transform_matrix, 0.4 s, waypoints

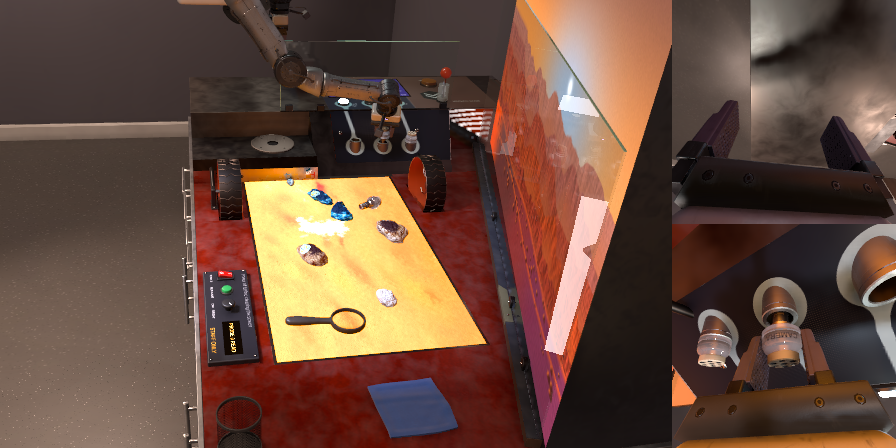R 580 -217 885, 11 42 -90, -97 25 0, 38. L 257 175 1077, 0 0 -100, 0 -100 0, 94. Base. Camera 2 -2290 1757, 18 85 -50, 98 -17 6
right matrix: -0.228 -0.968 0.107 0.580 -0.870 0.251 0.425 -0.217 -0.438 0.004 -0.899 0.885; gripper: 0.038
left matrix: 1.000 0.000 0.000 0.257 0.000 -1.000 0.000 0.175 0.000 0.000 -1.000 1.077; gripper: 0.094
base: 0.000 0.000 0.000

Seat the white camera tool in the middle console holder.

right matrix: -0.230 -0.967 0.112 0.580 -0.869 0.256 0.422 -0.217 -0.437 0.000 -0.899 0.867; gripper: 0.028
